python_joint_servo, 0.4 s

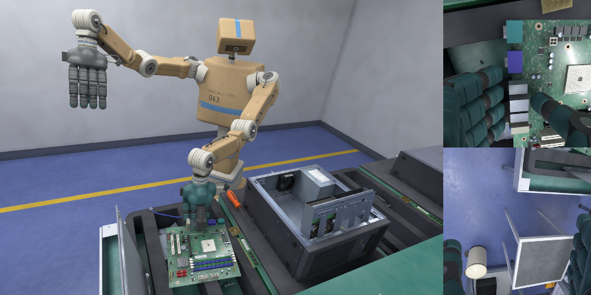R joints 93 30 35 -154 112 134, 750 -283 544, 28 9 -96, 61 75 25, 156, tips 0 -96 181, 43 93 184, 14 93 184, -14 93 184, -43 93 184. L joints 64 7 36 8 -90 -134, 730 177 136, 11 6 -99, 80 58 12, 38, tips 0 33 180, 43 -30 183, 14 -30 183, -14 -30 183, -43 -30 183. Torso joints 511. Camera 1391 484 885, -82 -30 -49, -38 92 9
right.servo_j([1.627, 0.526, 0.614, -2.681, 1.956, 2.332])
right.gripper.move(0.156)
right.move_thumb(0.000, -0.096, 0.181)
right.move_index(0.043, 0.093, 0.184)
right.move_middle(0.014, 0.093, 0.184)
right.move_ring(-0.014, 0.093, 0.184)
right.move_little(-0.043, 0.093, 0.184)
left.servo_j([1.112, 0.126, 0.631, 0.141, -1.572, -2.331])
left.gripper.move(0.038)
left.move_thumb(0.000, 0.033, 0.180)
left.move_index(0.043, -0.030, 0.183)
left.move_middle(0.014, -0.030, 0.183)
left.move_ring(-0.014, -0.030, 0.183)
left.move_little(-0.043, -0.030, 0.183)
torso.move(0.511)

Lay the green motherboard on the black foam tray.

right.servo_j([1.626, 0.526, 0.617, -2.680, 1.958, 2.333])
left.servo_j([1.054, 0.160, 0.941, 0.162, -1.786, -2.234])
left.move_thumb(0.000, 0.034, 0.180)
left.move_ring(-0.014, -0.030, 0.184)
